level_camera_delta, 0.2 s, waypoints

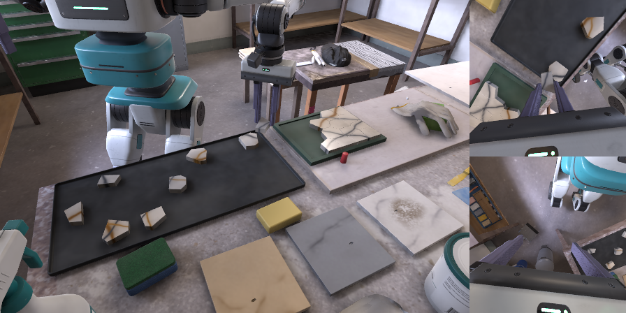R -599 217 687, 0 100 0, 98 0 -21, 128. L 76 429 678, -1 100 -1, -93 -1 36, 32. Camera 508, -1 64 77, 100 2 0

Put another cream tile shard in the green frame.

R500500500500500500500 L563501529500534499495
